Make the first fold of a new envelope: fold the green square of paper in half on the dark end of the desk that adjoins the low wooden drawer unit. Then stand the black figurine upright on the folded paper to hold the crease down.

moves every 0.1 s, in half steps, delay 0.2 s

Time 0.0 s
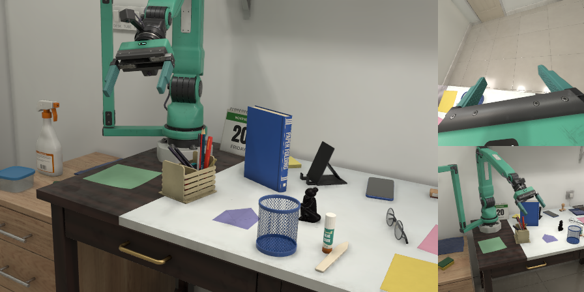C516 R457549502488562422404514526110

hold
R497506511502504496500
R491516528506510489500
R483528549512520480500
R477538566516526476500
R474546577518532472500
R474548583519536471500
R473548584519538471500
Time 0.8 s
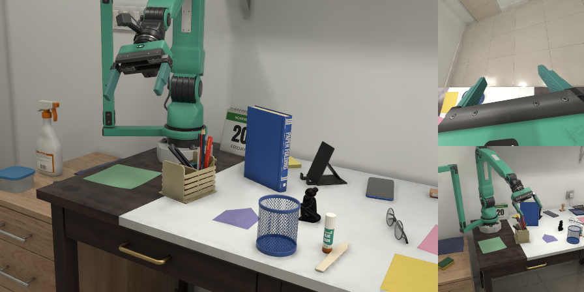C516 R455553508487566426408520534110

R473546584519540471500
R473546584519540471500
R474546583519540474500
R473546581519542474500
R474544580517542475500
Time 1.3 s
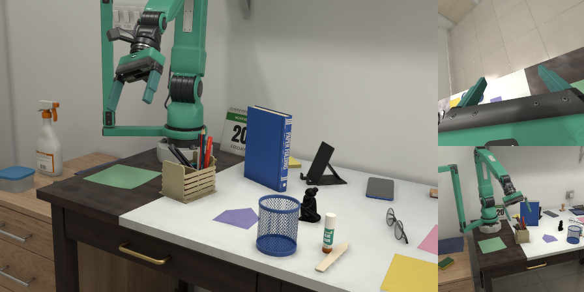C516 R450562524484577439425531559110

R474544580517544475500
R474544577516544476500
R476544576517544478500
R476544573516544479500
R479544570516544479500
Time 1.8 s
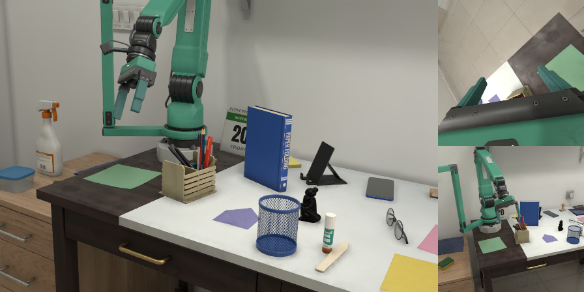C516 R446570539483587453451534580110

R480546569516544479500
R482546568517544481500
R482548565517544481500
R480548563519544479500
R482550562519546479500
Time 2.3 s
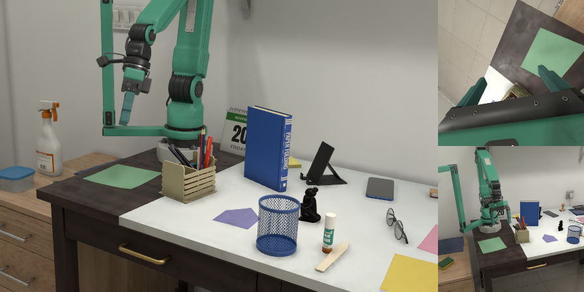C516 R442579553484593468482529594110

R483550558520546481500
R485550556520544481500
R488552553520544481500
R489554552520542481500
R491552545520540483500
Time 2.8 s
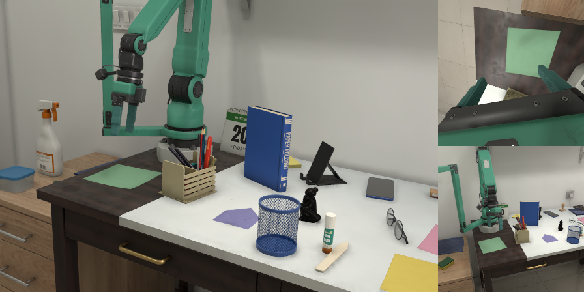C516 R439589564490598485515517597110

R492544538517534486500
R494532528513526490500
R497518517507514493500
hold
R500502503501502499500
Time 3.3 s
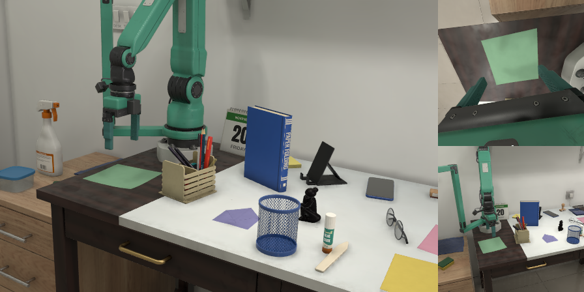C516 R437598573499600498540502592110

R500500500
hold
hold
R501516499
R501538499501498499500
R503564500
